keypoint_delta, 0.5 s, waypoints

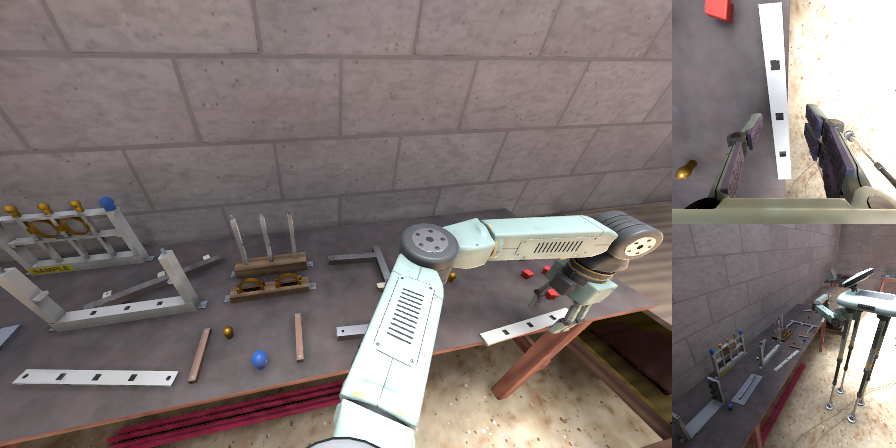R 522 495 330, 0 100 0, 19 0 -98, 54. Base. Head 4 35. Camera 559, 0 57 82, 100 0 0

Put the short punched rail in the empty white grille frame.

R487515504495500499505500502 B500500500
